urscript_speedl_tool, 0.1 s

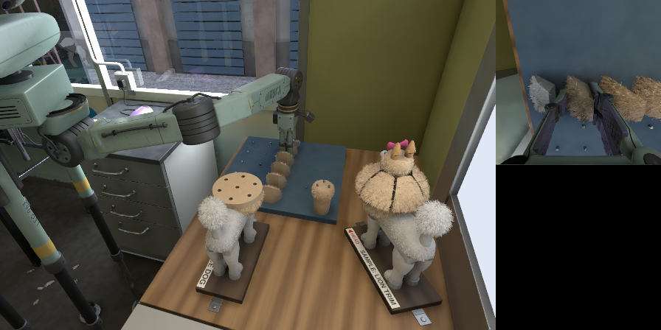R 101 586 920, 0 100 0, -31 0 -95, 35. Base. Camera 631, -4 57 82, 100 7 0

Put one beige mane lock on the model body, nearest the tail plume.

speedl(in_tool([0.000, 0.000, -0.044, 0.00, 0.00, 0.00]), a=5)
rq_move(192)
set_base([0.000, 0.000, 0.00])
